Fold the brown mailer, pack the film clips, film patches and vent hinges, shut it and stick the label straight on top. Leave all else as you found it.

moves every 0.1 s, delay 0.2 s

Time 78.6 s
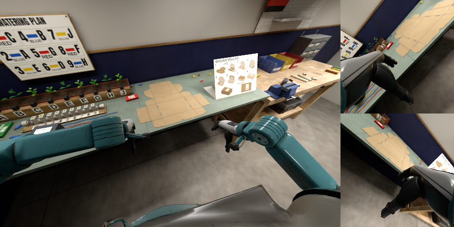C545 R560614323500600500475500597096t515488623i521606624m504606625e612593250 L461606317500600500525500403096t515512623i521394624m504394625e397563271 E486545

hold
B502498500
B507493502
B515487504
B522481505
B529474506
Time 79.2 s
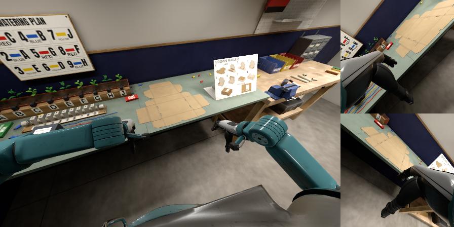C545 R560614323500600500475500597096t515488623i521606624m504606625e612593251 L461605317500600500525500403096t515512623i521394624m504394625e397563272 E486545

B535469508
B540465510
B544461510
B547458511
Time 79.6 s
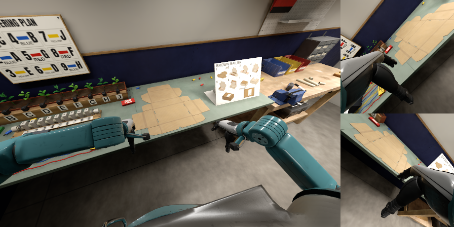C545 R560614323500600500475500597096t515488623i521606624m504606625e612593250 L461605317500600500525500403096t515512623i521394624m504394625e397563272 E486545

B549457511
B550456512
B550456512
B549457511
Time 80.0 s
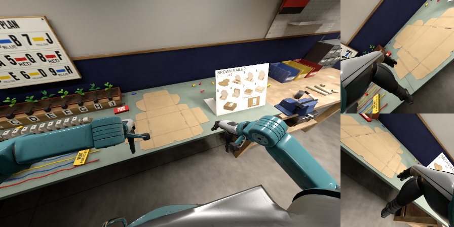C545 R560614323500600500475500597096t515488623i521606624m504606625e612593250 L461606317500600500525500403096t515512623i521394624m504394625e397563271 E486545

B547459511
B543462510
B539466509
B533471508
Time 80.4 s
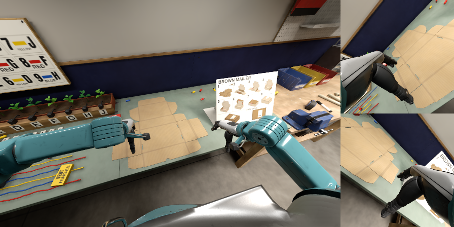C545 R560614323500600500475500597096t515488623i521606624m504606625e612593250 L461606317500600500525500403096t515512623i521394624m504394625e397563271 E486545

B527476507
B521482505
B514488503
B507494501
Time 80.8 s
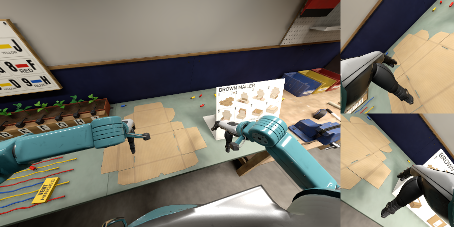C545 R560614323500600500475500597096t515488623i521606624m504606625e612593250 L461606317500600500525500403096t515512623i521394624m504394625e397563271 E486545

hold
hold
hold
hold
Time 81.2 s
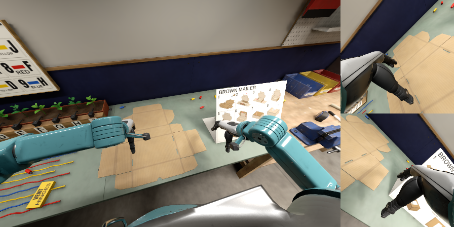C545 R560614323500600500475500597096t515488623i521606624m504606625e612593250 L461606317500600500525500403096t515512623i521394624m504394625e397563271 E486545

hold
E511509
E532527
E552543
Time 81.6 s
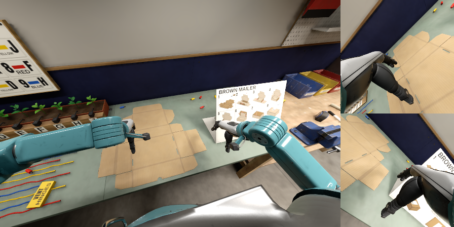C546 R561614322500600500476500597096t515488623i521606624m504606625e612593249 L461605318500600500524500403096t515512623i521394624m504394625e397563272 E486546

E556547
E541533
hold
hold
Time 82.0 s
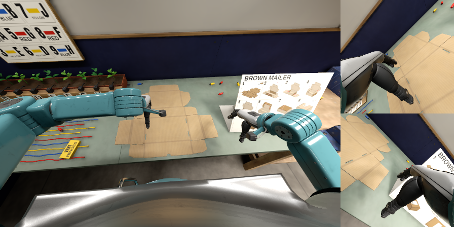C556 R579611310500600500497500600096t515488623i521606624m504606625e614590228 L481602327500600500504500400096t515512623i521394624m504394625e408560296 E498556

hold
hold
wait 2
R489501521503489498500 L492503517503500500500t500498501i500502501m500503500
R477502540505478495500 L484506534506500501500t500492501i500508501m500508500
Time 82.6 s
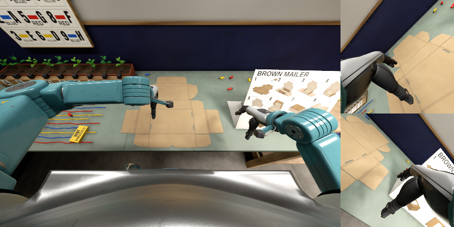C557 R581610308500600500500500600096t515488623i521606624m504606625e613589225 L483602328500600500501500400096t515512623i521394624m504394625e410559299 E500557

R465502536506473493500 L480507542507500501500t500489501i500511501m500512500
R455501519507473494500 L480507542507500500500t500488500i500513500m500512500
R450501506507473495500 L480506540507500500500t500488500i500511500m500512500e489496495
R449501501507472495500 L480506539508500500500t500488500i500511500m500512500e491496496
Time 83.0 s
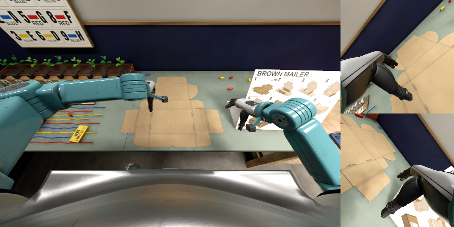C557 R570611320506600507470495595096t515488623i521606624m504606625e614590240 L477604341499600508501508400083t515503624i521405626m504404625e405559296 E500557

R449502498506472494500 L481507541508501501500t500486500i500512500m500512500
R449502495506473494500 L481508542507501501500t500487500i500511500m500512500
R450502491507473495500 L481507541507500500500t500489500i500512500m500512500
R452502488507472495500 L481506540508500500500t500491500i500512500m500512500
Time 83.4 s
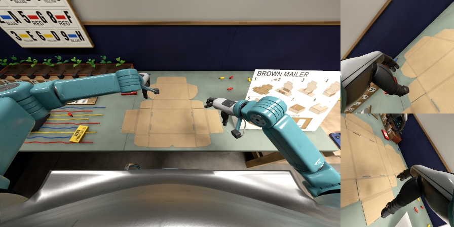C557 R549612321510598519435492575096t515488623i521606624m504606625e609593249 L469607359498598518500518402053t515487624i521420626m504419625e403558295 E500557

R455502484506472495500 L481507540508500500500t500491500i500511500m500511500e503501501
R458503484506473494500 L481509541508500500500t500492500i500506500m500505500
R460507487506473494500e483506516 L483515537507500500500t500497500i500503500m500503500
R463515491505475495500 L487525529506500500500t500501500
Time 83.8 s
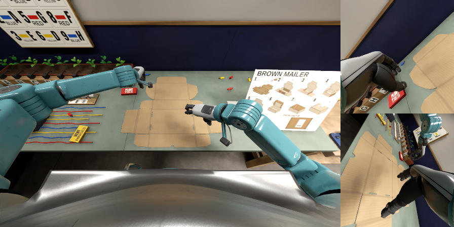C557 R529613316507594533410492542096t515488623i521606624m504606625e603595257 L460610377497596528500528404027t515475624i521434626m504433625e404559296 E500557

R474532496503483497500 L493536517t500496499i500504499m500503499
R487545499502491499500 L498540507t500498500i500501500m500501500
R496534499 L500527501501500500500t500496499i500502499m500501499
L501510499t500500501i500498500m500499500
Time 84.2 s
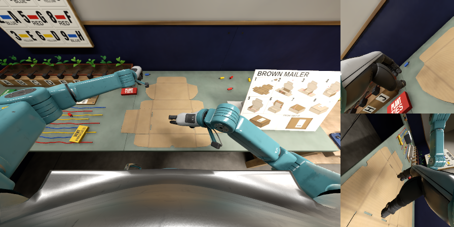C557 R516622313503591540401497513096t515488623i521606624m504606625e598597258 L455622387497594533499533406021t515472624i521437625m504436625e410566295 E500557

hold
hold
R501512501 L502507503
R502523502 L504514506t500500499
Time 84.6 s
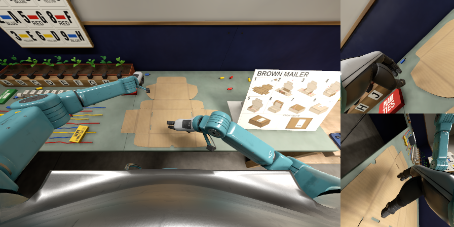C557 R515628313502591541401497512096t515488623i521606624m504606625e598598257 L455626388497594534499534406021t515471625i521436625m504435625e410568295 E500557

R502525502 L505517507
R501519502 L503516507e514504504
R500515501 L502513504
R500513499 L503508501
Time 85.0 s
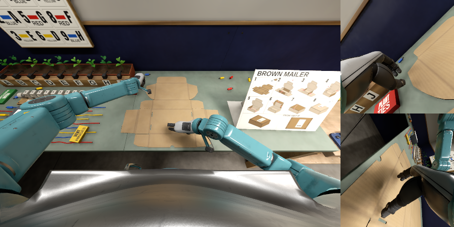C557 R515636314502591541401497512096t515488623i521606624m504606625e598599255 L457632390497594534499534406021t515471624i521435625m504435625e416570296 E500557

R502513499 L505505500
Rt503503501 L508503501
Rt505504502 L509501502
R502512502t506504502i503501500 L508501502
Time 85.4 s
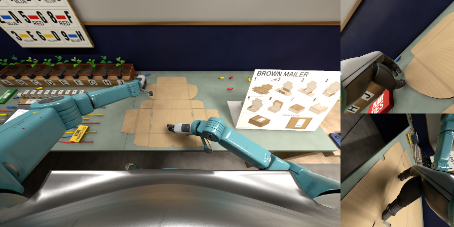C557 R515638314502591542401496512096t511485622i519605624m504606625e598599254 L458635391497594534499534406021t515471624i521435625m504435625e419572297 E500557

Rt507505502i504501500
Rt507506502 L504500501t503500501
R503512501t508507503i505501500 Lt504500501
Ri505501500 Lt505501501
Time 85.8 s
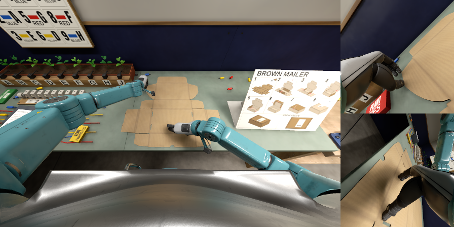C557 R515638314502591542401496512096t512485622i519606624m504606625e597599254 L460635391496594534499534406021t512471624i521435625m504435625e420572298 E500557

Rt508508503i505501500 L503501501500500499500
Rt509508503i505500500 L503502501500500495500t506501500
Rt509509503i506500500 L503502500500500489500
L501502500500500485500t507501501
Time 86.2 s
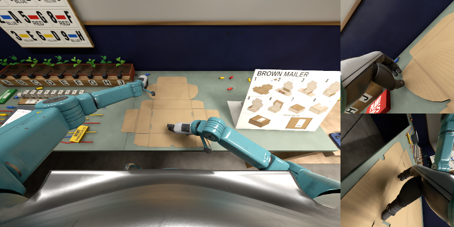C557 R515638315502591542401497512096t513485622i520606624m504606625e597599255 L460635391497594535500535406020t512470624i521435625m504435625e420572297 E500557

Rt509510503 L500502500500500482500t508502501
L500502500500500481500t508503501
Rt509511504i506499501 L500502501500500480500t508504501
L500502500500499480500t508505501
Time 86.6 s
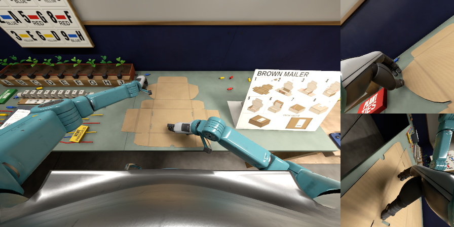C557 R515637315503591542401497513096t514485622i520607624m504606625e597599255 L460636391517592535507534406018t513469624i521435625m504435625e416574294 E500557

Rt509512504i506498501 L500502500500498480500t508505501
L500502500500498481500t508506501
Rt508513504 L500502499501498481500t508507501
L500502499502497480500t507507502
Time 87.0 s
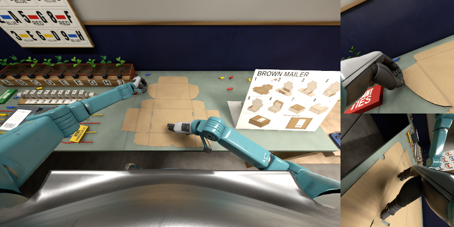C557 R515637315503591542401497513096t515486622i521607624m504606625e597599255 L459636391540584536519531407018t515468624i521435625m504435625e413578290 E500557

Rt508513504i506497501 L501502499502497480500t507508502
Rt508514504 L501502499502497481500
L501502499503497481500
Ri506496501 L501502499503496481500t505508501
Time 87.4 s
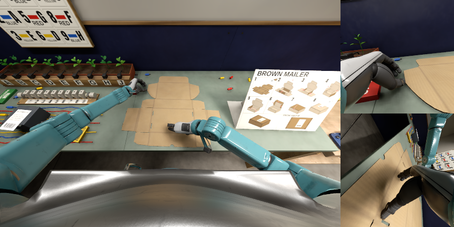C557 R515637315503591542401497513096t515486622i521607624m504606625e597599254 L458636391559570540530526408019t517469624i521435625m504435625e415584286 E500557

Rt508515504 L502501499502496482500
Ri506495501 L505494500501498489500t503508501
Rt508516505 L509485500501499496500t502508502
Ri506493502 L508482501t497501500
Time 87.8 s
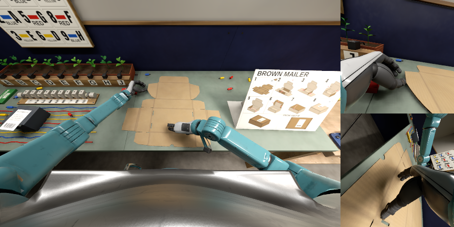C557 R515637315503591542401497513096t515485622i521608623m504606625e597599254 L457636390572552545541520411020t518471624i521435625m504435625e418588283 E500557

Rt508516504i505490503 L508483501t495495499
Rt508516504i505488504 L511484502
Ri504486504 L514487501500500498500
R502513497498498500500t509518505i504484505 L515494501501500492500
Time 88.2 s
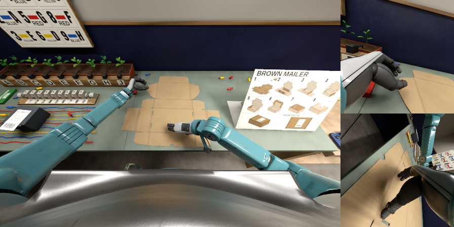C557 R515637315503591542401497513096t515486622i522608623m504606625e597599255 L461628390573551546542521411024t517474625i521435625m504435625e416589282 E500557

Rt509519505i504483505 L515500501502500486500
Rt509519505i504483504 L509502501501500489500
hold
R502514498t509519505 L500501501
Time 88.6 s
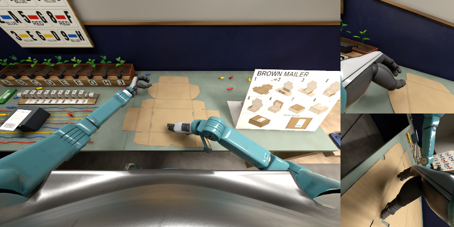C557 R515637315502591542401496512096t515486622i521605624m504606625e597599255 L468625390579540547544516412022t516472624i521435625m504435625e420591281 E500557

hold
R502511500t509520505 L500500501500501502500
R502497508 L497499503499503511500
R501483519t508519504 L494497504498504521500
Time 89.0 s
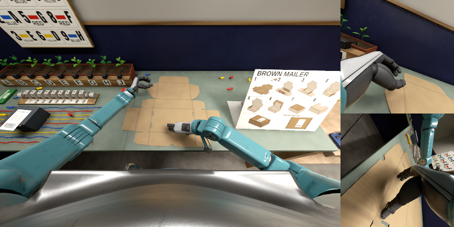C557 R515637315501591542401496512096t515487622i521605624m504606625e598599255 L468625390579539547544516412022t516472624i521435625m504435625e420590282 E500557

R500483538i501491502 L492496505498505526500
R499489551500501501500t496493499i497509499 L492497504498505527500e481468519
R500496556t493484497i496514497 L492498503498505528500
R500498557500501500500t493485497i497512497 L493499503498505528500
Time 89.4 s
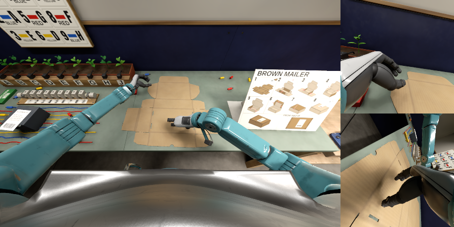C557 R515632323502591541401497512078t523506627i525590628m504606625e596597262 L466625391569559542534524409022t516472624i521435625m504435625e414584285 E500557

R500498557t496491497 L494501503498505527500
R499497557501501500500 L496502502498504527500
R499498557 L498503501499503528500
R500500555 L500505501499502528500e514485514
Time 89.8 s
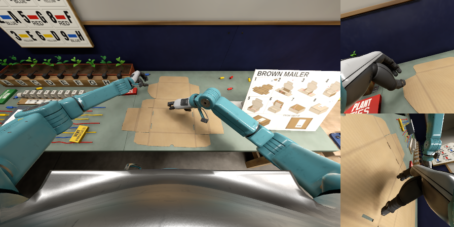C557 R515631350503592540401497513096t516489623i522604625m504606625e586590281 L461626392539585536514533407022t516472624i521435625m504435625e410569294 E500557

R500507549500501500500 L502509501500501528500e520490514
R500515540 L502510501500500528500
R500518523 L503511500500500528500
R501516508 L503511500501500526500
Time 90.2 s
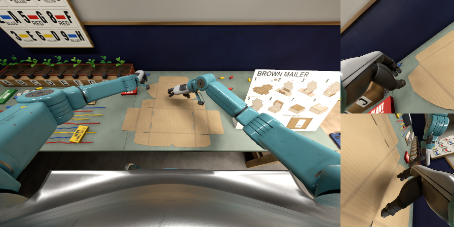C557 R515632370503592540401497514096t516488623i522605624m504606625e576584291 L460628393507594534500534406022t516472624i521435625m504435625e415565299 E500557

R501515500 L503507499501500516500
R500514499 L501502499500500506500
R502514499i500501500
R503513499
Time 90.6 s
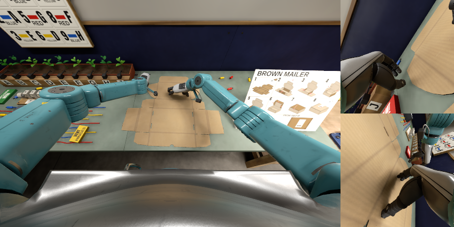C557 R514637376503591541401497514096t514486622i521605624m504606625e569582294 L459632393475590535488533406022t516472624i521435625m504435625e426566302 E500557

hold
Rt503504502
Rt504505502i502502499
hold
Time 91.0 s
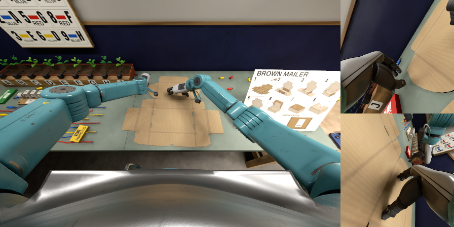C557 R514638376503591541401497515096t513485622i520605624m504606625e569582294 L459632393475590535488533406022t516472624i521435625m504435625e426566303 E500557

Rt505506502 L500502503
Ri502503499 L500503503
Rt505507502
R503513499499500500500t505507502i502503499
R503513499t506507502i503503499 L501501502
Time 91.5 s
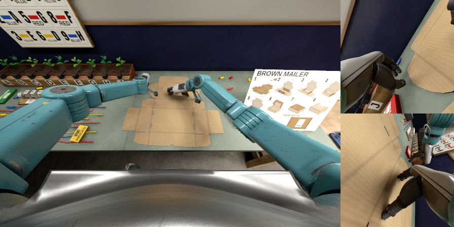C557 R514637376503591541401497515096t513485622i520605624m504606625e569582294 L459632393475590535488533406022t516472624i521435625m504435625e426566302 E500557

Rt506508502
hold
Rt506508502
Rt506506501
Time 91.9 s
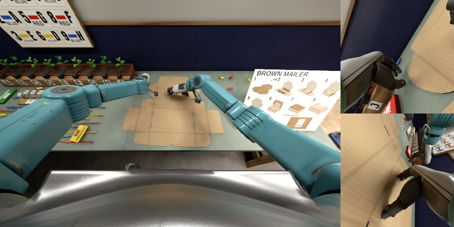C557 R514637377504591541401497515096t514486622i521606624m504606625e569582294 L459632393475590535488533406022t516472624i521435625m504435625e426566303 E500557

Rt506505501i502500500
hold
hold
Rt506505501
Ri501499500
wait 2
Rt507505501
hold
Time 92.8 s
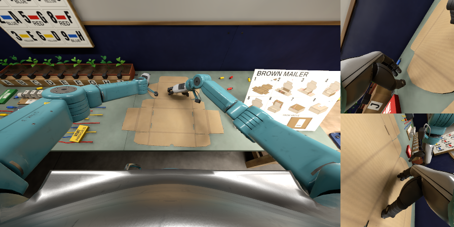C557 R514637377504591541401498515096t515486622i521606624m504606625e569582295 L459632393475590535488533406022t516472624i521435625m504435625e426566303 E500557

Rt507506501
hold
Ri501500500
Rt507506502
Rt507507502
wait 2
Rt508507502i501500499
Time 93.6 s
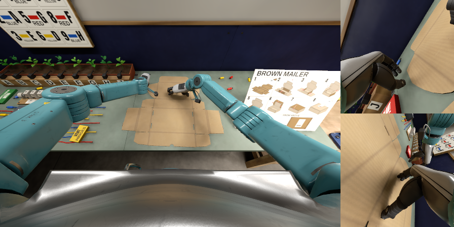C557 R514637377504591541401498515096t515486622i521605624m504606625e569582294 L459632393475590535488533406022t516472624i521435625m504435625e426566303 E500557

Ri501500499
Rt508506501i501501499
hold
Ri501502499
Ri502502498
Ri502503498
hold
Ri501503498
Ri501503498
Ri501503498
Ri501504498
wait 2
Ri501504498
Rt507505501
hold
Ri501504498
Ri502504498
Rt506505501i502504497 L501504502500500501500
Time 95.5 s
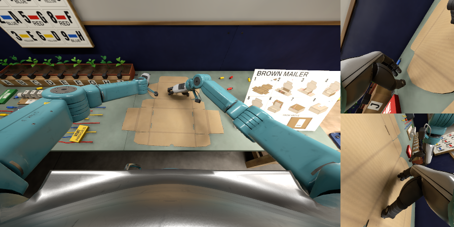C557 R514637377505591541401498515096t515487622i521607624m504606625e569582295 L459632393475590535488533406022t516472624i521435625m504435625e426566303 E500557

L502507502500500503500
Ri501505497 L504509502500500503500
Ri501505497 L504509503500500503500
L504507502500500496500
Rt506505501 L504504502499500488500
